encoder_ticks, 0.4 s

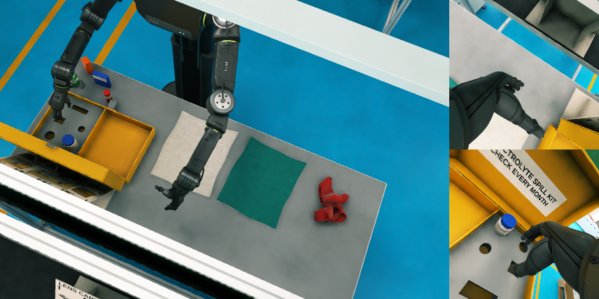R joints 2 32 -5 99 25 -60 12, 500 -331 148, 1 0 -100, 100 -2 1, 52, tips 13 9 105, 20 75 106, 5 73 105, -8 34 55, -18 33 49. L joints 71 24 -74 30 91 -61 72, 695 233 245, 4 -78 -63, -42 -59 69, 81, tips 13 10 103, 18 -89 104, 3 -90 105, -11 -90 102, -24 -88 86. Torso joints 916. Base. Camera 1056 537 1894, -36 -9 -93, -39 92 6
2069,2413,1992,3173,2335,1366,2183,52,13,9,105,20,75,106,5,73,105,-8,34,55,-18,33,49,2852,2325,1203,2389,3082,1353,2872,81,13,10,103,18,-89,104,3,-90,105,-11,-90,102,-24,-88,86,916,0,0,2048

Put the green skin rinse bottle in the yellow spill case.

1838,2458,2131,3309,2355,1408,2227,52,13,8,105,20,72,106,5,71,105,-8,34,56,-17,33,50,2852,2324,1203,2387,3081,1354,2871,81,13,10,103,18,-89,104,3,-90,105,-11,-90,102,-24,-88,86,916,0,0,2048
